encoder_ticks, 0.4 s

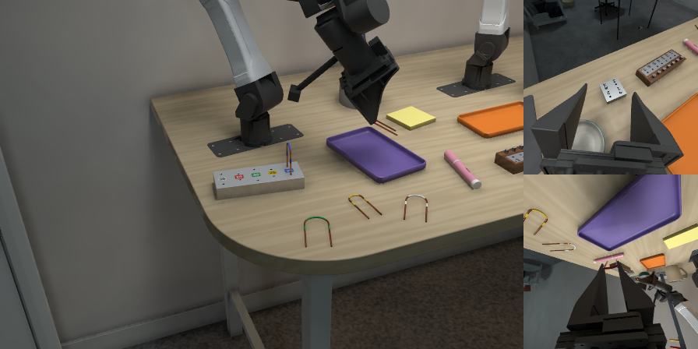R joints 26 -27 133 43 70 -32, 264 -159 107, 29 52 -80, -89 45 -3, 22. L joints -32 -4 154 -6 37 119, 382 312 82, 72 -50 -48, -64 -74 -20, 75. Camera 1068 -732 571, -79 34 -51, 42 91 -4
2349,1738,3556,2542,2847,1685,22,1685,2006,3795,1985,2465,3398,75

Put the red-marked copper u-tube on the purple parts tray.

2378,1742,3667,2372,2843,1736,19,1685,2006,3795,1985,2465,3398,75
